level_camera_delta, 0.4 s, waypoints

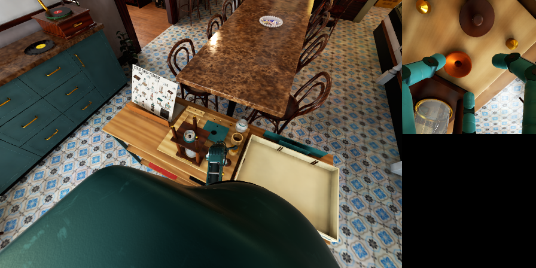R 98 842 341, 1 100 1, -36 1 -93, 72, tips 0 -45 153, 38 22 153, -38 22 153. Base. Head 38 59. Camera 934, 0 85 52, 100 0 0

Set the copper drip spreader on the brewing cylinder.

R480525522499488501499t500500500i500501500m500501500 B500500500
